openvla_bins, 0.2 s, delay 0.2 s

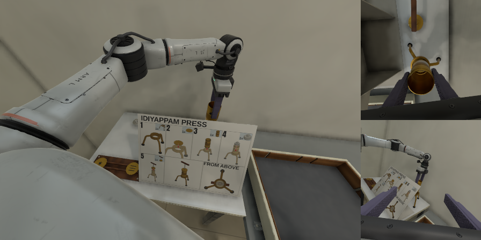R 399 138 120, -50 -49 71, 84 -49 25, 128. L 151 -41 554, 0 71 70, 7 -70 71, 58. Base. Head 30 45. Camera 1360, 0 -71 -70

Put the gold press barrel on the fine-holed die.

128 128 128 128 128 128 255 128 129 129 128 128 128 95 128 128 128 128 128
